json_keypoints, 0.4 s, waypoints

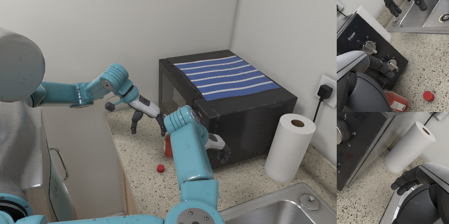R 540 -41 1090, -1 6 -100, 100 1 -1, 85, tips 15 -3 124, 21 97 125, 4 96 125. L 426 161 1084, 0 0 -100, -92 40 0, 85, tips 15 3 124, 21 -96 125, 4 -97 125. Camera 210 -517 1672, 32 75 -58, 93 -37 3
{"right": {"points": [540.5, -47.4, 1210.1, 487.4, -41.4, 1090.6, 592.0, -40.0, 1090.0], "thumb": [14.9, -3.2, 124.4], "index": [21.1, 96.6, 125.4], "middle": [4.1, 96.4, 125.4]}, "left": {"points": [426.5, 161.3, 1203.6, 378.3, 182.3, 1083.7, 474.2, 140.5, 1083.4], "thumb": [15.3, 3.2, 124.3], "index": [21.1, -96.1, 125.2], "middle": [4.2, -96.7, 125.4]}}

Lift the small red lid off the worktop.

{"right": {"points": [540.5, -47.2, 1184.6, 487.4, -41.3, 1065.1, 592.0, -39.8, 1064.5], "thumb": [15.0, -3.1, 124.4], "index": [21.1, 96.8, 125.2], "middle": [4.2, 96.6, 125.4]}, "left": {"points": [426.1, 162.0, 1177.2, 377.9, 183.0, 1057.3, 473.8, 141.1, 1057.1], "index": [21.1, -96.3, 125.2], "middle": [4.3, -96.9, 125.4]}}
